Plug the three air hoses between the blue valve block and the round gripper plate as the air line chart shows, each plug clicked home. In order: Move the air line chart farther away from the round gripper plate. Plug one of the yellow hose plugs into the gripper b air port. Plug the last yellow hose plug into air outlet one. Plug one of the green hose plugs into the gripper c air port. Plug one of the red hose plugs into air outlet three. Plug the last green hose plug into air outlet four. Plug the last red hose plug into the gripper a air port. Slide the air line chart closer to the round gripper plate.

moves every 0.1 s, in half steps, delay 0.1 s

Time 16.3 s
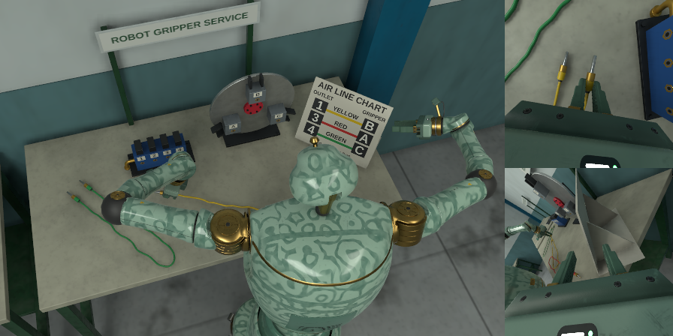C559 R640871520410537523540550577050e683830437 L437902463466594503511500599014e420820407

hold
L513476505500506500500
L531452514500512500500
L558438527500522500500
L580432537500530500500
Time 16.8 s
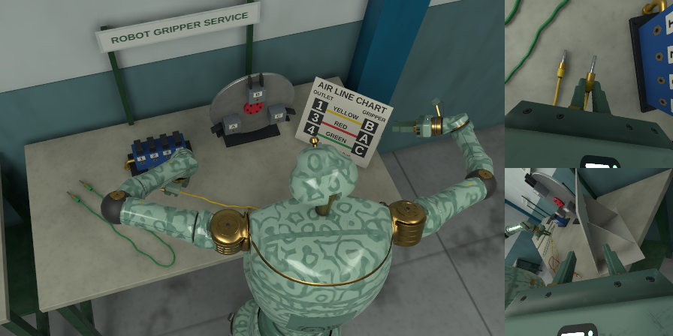C559 R639871520410537523540550577050e683830437 L442896465466594506517500598014e420818409

L591430541500534500500e524466567
L597430544500536500500
L599428544500536500500
L599430542498536499500
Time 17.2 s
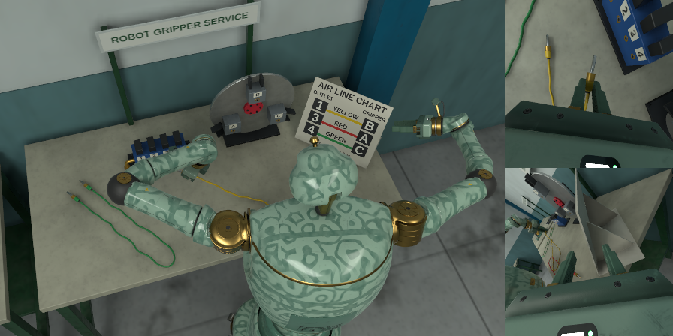C559 R640871520410537523540550577050e683831437 L462880475469594515543500590014e426810424

L599430542498536499500
L599428544500536500500
L599428544501536498500
L599428544501536498500
